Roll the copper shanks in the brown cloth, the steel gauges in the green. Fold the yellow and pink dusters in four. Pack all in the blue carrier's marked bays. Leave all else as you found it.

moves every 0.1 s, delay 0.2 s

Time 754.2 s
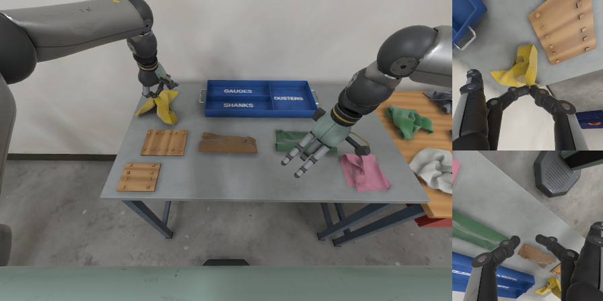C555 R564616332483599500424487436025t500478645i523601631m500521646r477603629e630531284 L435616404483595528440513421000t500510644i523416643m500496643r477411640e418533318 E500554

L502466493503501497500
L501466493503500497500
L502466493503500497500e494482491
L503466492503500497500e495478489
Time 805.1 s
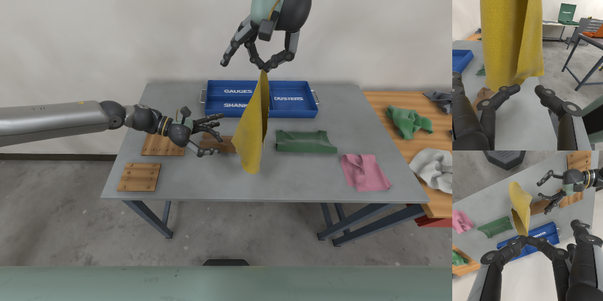C555 R521555346492598517406487530000t500491644i523578645m500504644r477578645e585480283 L494618342593534484483500401024t500521645i523397629m500480647r477398629e381557297 E500554

hold
hold
hold
hold
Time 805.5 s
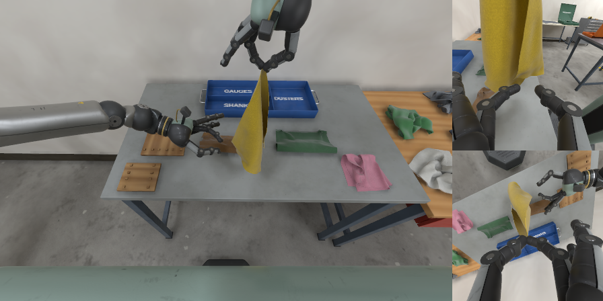C555 R521555346492598517406487530000t500491644i523578645m500504644r477578645e585480283 L494618342593534484483500401024t500521645i523397629m500480647r477398629e381557297 E500554

hold
hold
hold
hold
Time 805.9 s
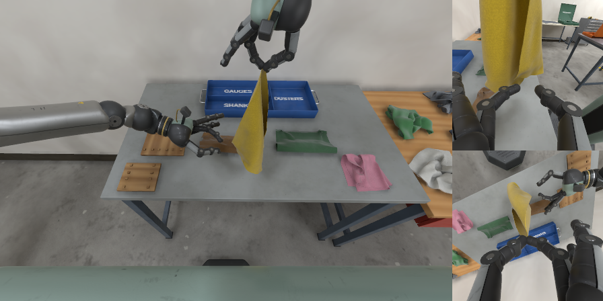C555 R521555346492598517406487530000t500491644i523578645m500504644r477578645e585480283 L494618342593534484483500401024t500521645i523397629m500480647r477398629e381557297 E500554

hold
hold
hold
hold
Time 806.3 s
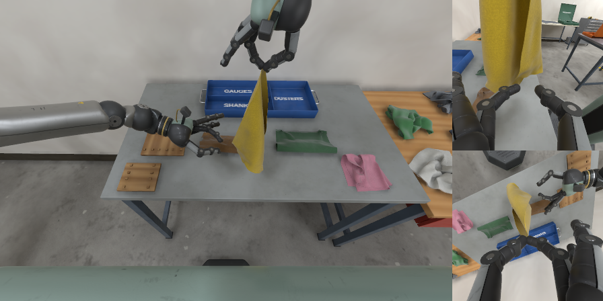C555 R521555346492598517406487530000t500491644i523578645m500504644r477578645e585480283 L494618342593534484483500401024t500521645i523397629m500480647r477398629e381557297 E500554

hold
hold
hold
hold
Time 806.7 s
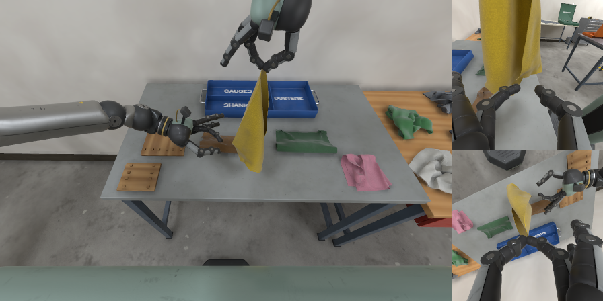C555 R521555346492598517406487530000t500491644i523578645m500504644r477578645e585480283 L494618342593534484483500401024t500521645i523397629m500480647r477398629e381557297 E500554

hold
hold
hold
hold
